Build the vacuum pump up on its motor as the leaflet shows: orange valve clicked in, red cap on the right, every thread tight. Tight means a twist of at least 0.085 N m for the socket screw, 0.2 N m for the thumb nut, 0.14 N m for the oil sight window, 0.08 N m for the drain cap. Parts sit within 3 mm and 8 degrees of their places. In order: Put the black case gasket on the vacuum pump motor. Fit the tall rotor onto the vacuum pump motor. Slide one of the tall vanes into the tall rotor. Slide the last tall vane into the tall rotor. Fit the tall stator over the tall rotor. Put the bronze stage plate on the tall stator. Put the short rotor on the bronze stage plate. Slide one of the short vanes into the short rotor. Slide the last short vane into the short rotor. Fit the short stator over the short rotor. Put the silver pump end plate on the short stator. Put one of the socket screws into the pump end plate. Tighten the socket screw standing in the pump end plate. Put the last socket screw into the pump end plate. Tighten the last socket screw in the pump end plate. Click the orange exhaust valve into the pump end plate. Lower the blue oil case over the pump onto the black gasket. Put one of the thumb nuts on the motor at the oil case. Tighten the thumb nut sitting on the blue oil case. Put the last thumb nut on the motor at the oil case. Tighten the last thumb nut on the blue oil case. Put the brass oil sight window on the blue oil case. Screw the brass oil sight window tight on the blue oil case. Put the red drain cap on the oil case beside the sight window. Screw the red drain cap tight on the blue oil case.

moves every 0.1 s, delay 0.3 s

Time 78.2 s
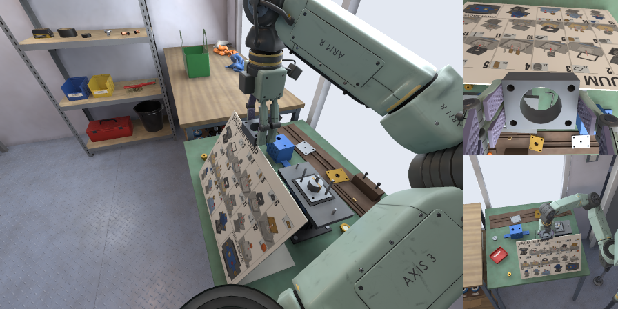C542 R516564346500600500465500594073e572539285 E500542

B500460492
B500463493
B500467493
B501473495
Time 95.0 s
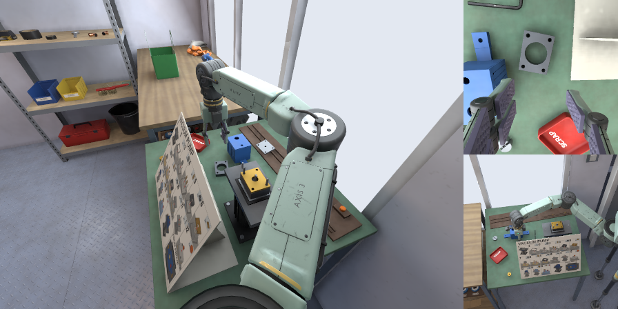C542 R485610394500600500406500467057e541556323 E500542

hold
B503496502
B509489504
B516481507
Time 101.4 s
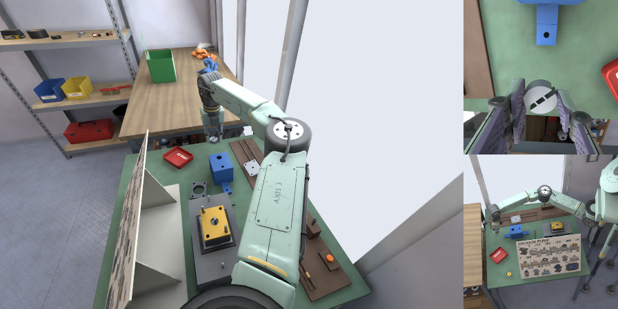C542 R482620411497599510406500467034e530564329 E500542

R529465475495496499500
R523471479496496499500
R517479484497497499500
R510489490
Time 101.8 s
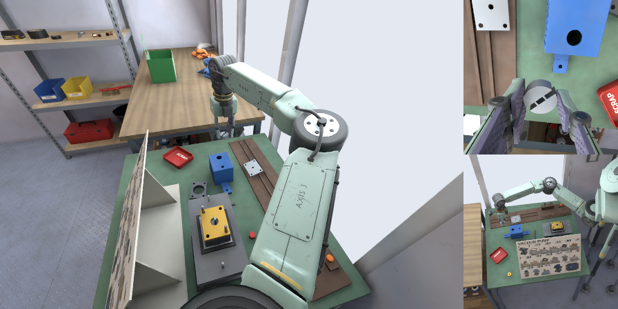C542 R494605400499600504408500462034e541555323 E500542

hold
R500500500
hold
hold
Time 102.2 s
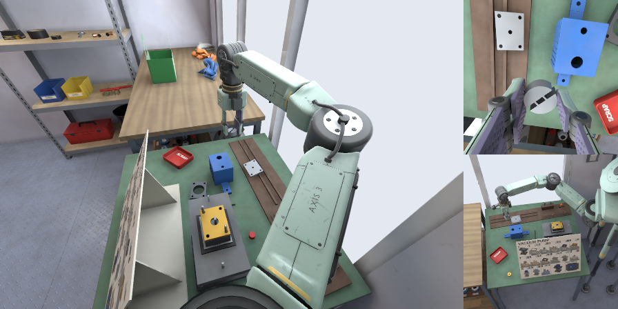C542 R500598395499600501409500459034e547550318 E500542

hold
B498503500
B493509500
B487518500
B481527500
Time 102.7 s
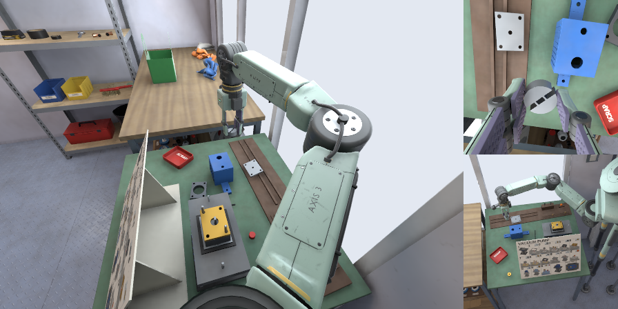C542 R500598395500600500409500459034e547550318 E500542

B477534500
B475536500
B474537501
B476533501
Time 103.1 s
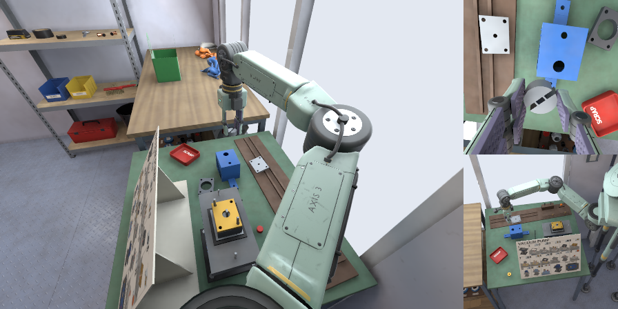C542 R500598395499600500409500459034e548551319 E500542

B481526500
B488517500
B495507500
B497506500
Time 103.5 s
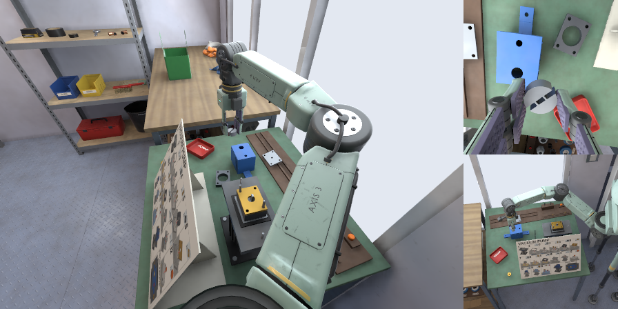C542 R500598395500600500409500459034e549551319 E500542

B495513500
B491524500
B488530500
B487529500
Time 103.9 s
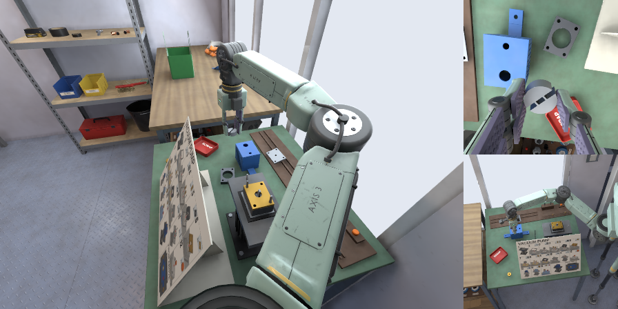C542 R500598395499600500409499459034e547550318 E500542

B490522500
B495512500
hold
hold
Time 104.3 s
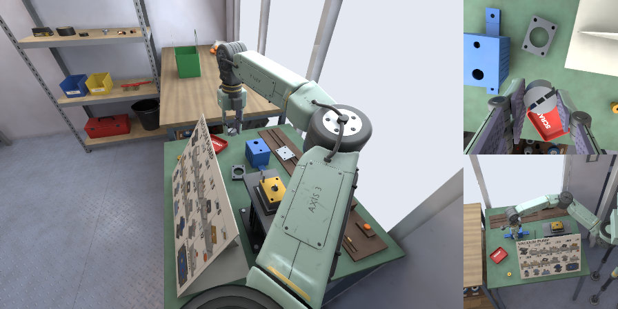C542 R500598395500600500409500459034e548550319 E500542

hold
hold
hold
hold
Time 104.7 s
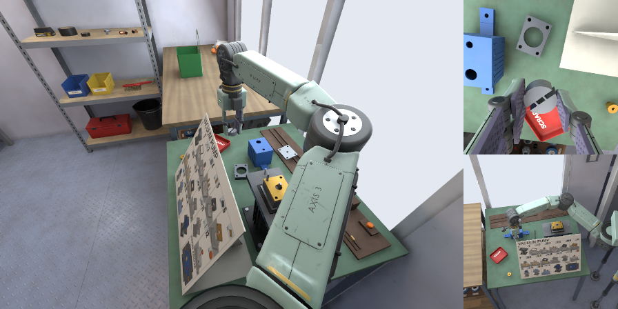C542 R500598395500600500409500459034e546550318 E500542

R506495487500496500500
R512491473500492500500
R519486461500488500500
R522483453499485500500
R524482449499483500500
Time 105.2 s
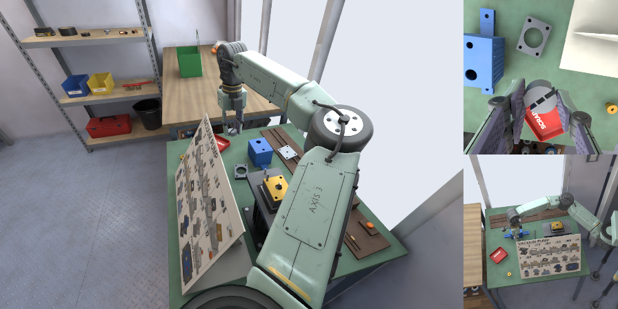C542 R501597393500600500410500457034e548550317 E500542

R524482447499483501500
R525482447499483501500
R524482447498483500500
R524483448499483500500
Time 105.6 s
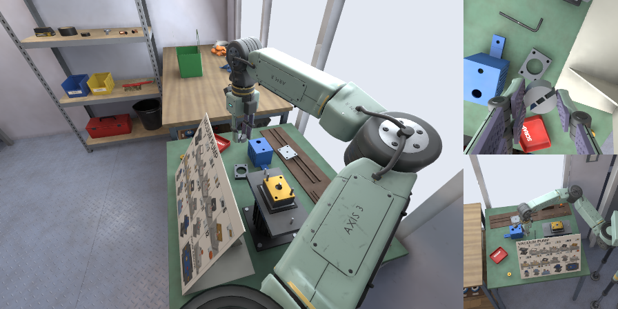C542 R509591375500600501420501440034e563547303 E500542

R524484447499483501500
R525488446501484504500e525506447
R524493449502486505500e523507441
R521497455503488506500e518508442
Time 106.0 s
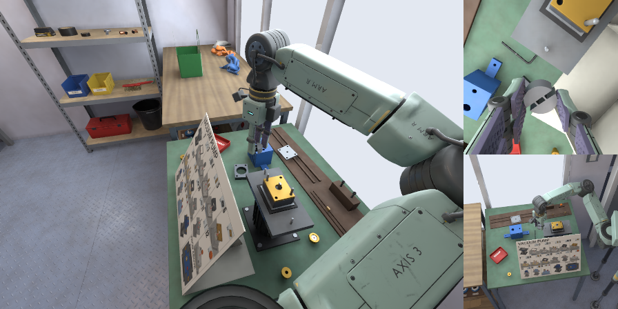C542 R519584353499600502437501423034e575546285 E500542

R515502465502491506500e511504449
R509511478501494504500e507505465
R505516489500497502500
R502513497
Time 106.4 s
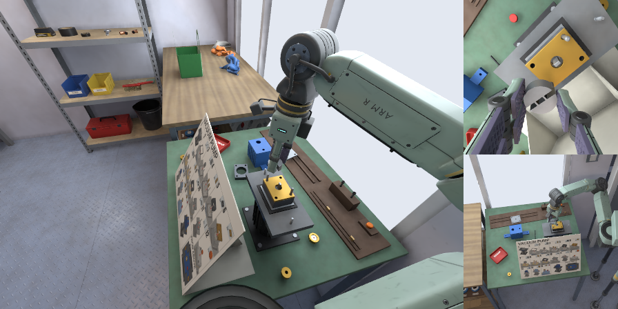C542 R529580333493600505453501412034e584549262 E500542

hold
hold
hold
R499503500
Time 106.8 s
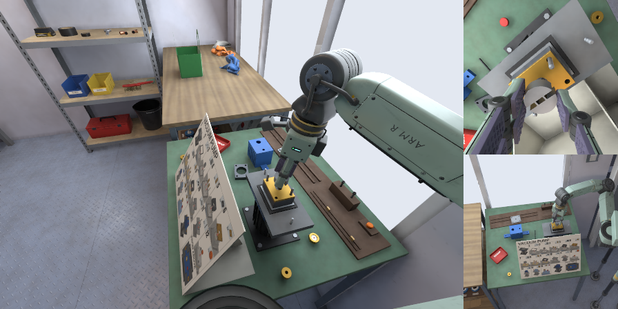C542 R531586327489599505458500409034e587552252 E500542

R499506499501500500500
R500506499
R500505500
hold
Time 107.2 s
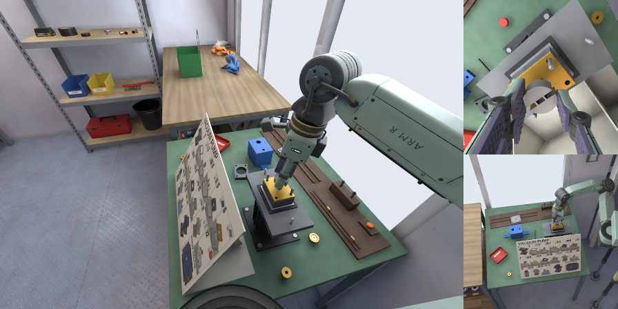C542 R531586327489599505458500409034e587552252 E500542

hold
hold
R500504500
R500508500
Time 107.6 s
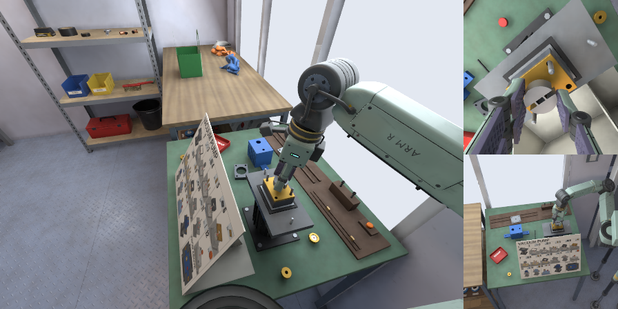C542 R531588327489599506458501409034e587553251 E500542

R500509500
R500506500
hold
hold
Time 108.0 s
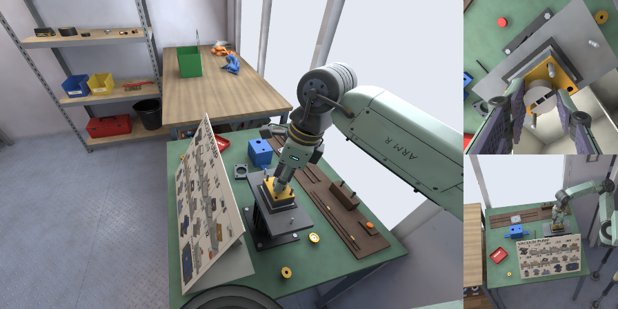C542 R531591327489599506458501409034e587554251 E500542

R500501500500500500513
hold
hold
hold
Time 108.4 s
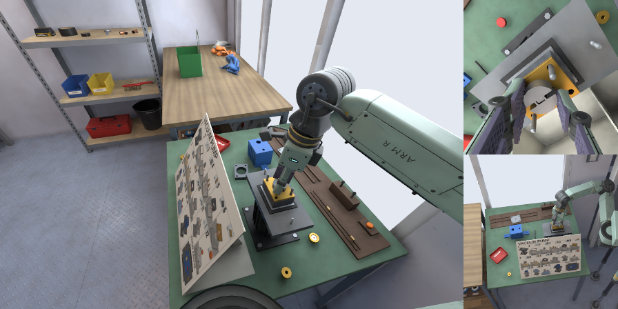C542 R531592327489599506458501409034e588555251 E500542

hold
hold
R500486500
R502473499
R511473497500502500500
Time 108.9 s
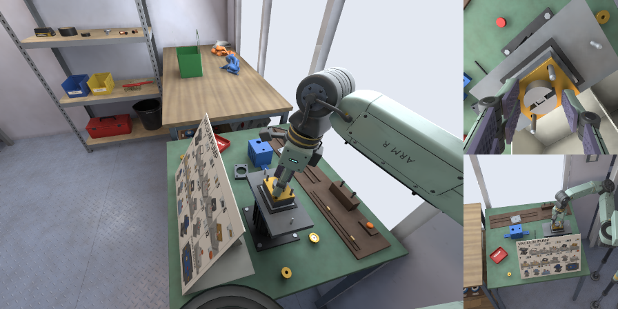C542 R531592327489599506458501409047e588555251 E500542

R522484494500506500474
R537493491500509500500e501501472
R548498488500512500500e497493459
R554506486499514500500e496495457
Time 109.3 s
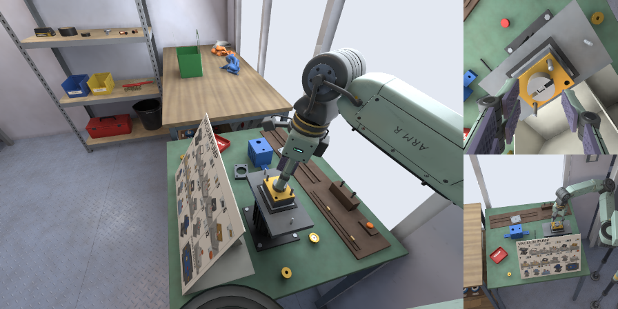C542 R533584326489599506457501410047e587552251 E500542

R555513486498517500500e497502464
R551525488498518499500
R546535489497519498500
R541543490496520497500
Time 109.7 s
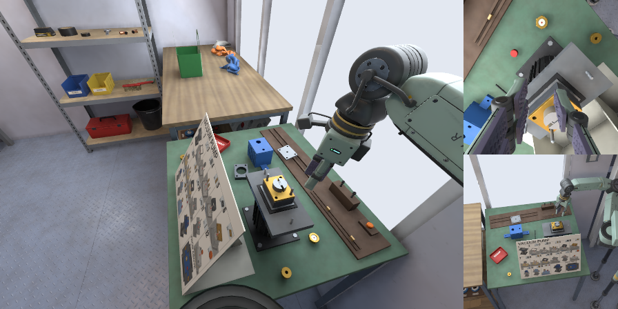C542 R551583322490599508443501418025e586550236 E500542

R538547491496520497500
R535547492496519497500
R534546491496519497500
R531544492497518496500
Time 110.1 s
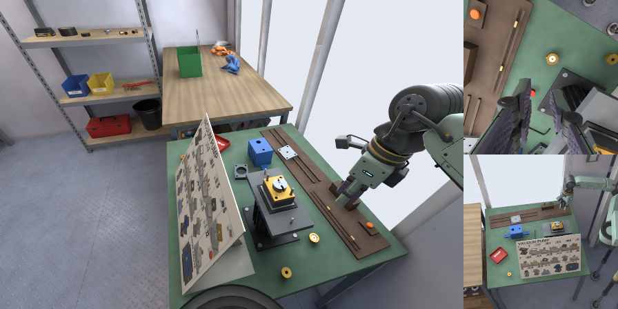C542 R571596317493600506423498436021e586556226 E500542

R527541493498515496500
R517536496499510497500
R507531499499505499500
R501518500
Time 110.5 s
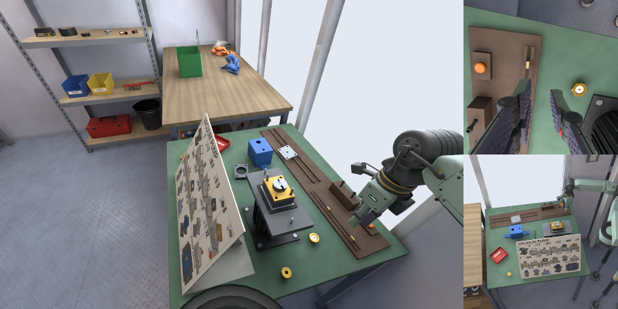C542 R585615313497600501409498459021e586562222 E500542

hold
hold
hold
R500509501
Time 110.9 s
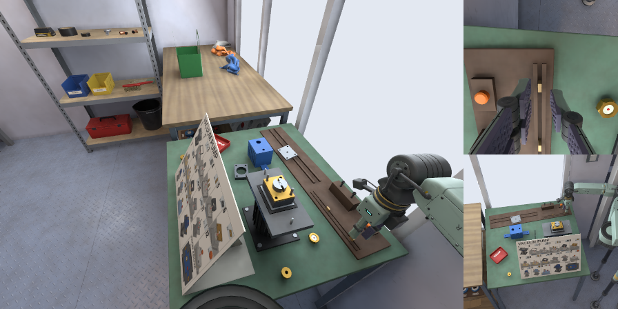C542 R590628312499600500405499468021e587567222 E500542

R500517502
R500519501
R499515501
R499509500
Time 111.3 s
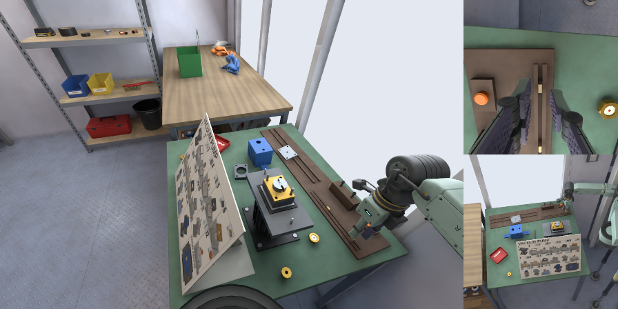C542 R590629312500600500405500468021e587567222 E500542

hold
hold
R500500500500500499478
hold
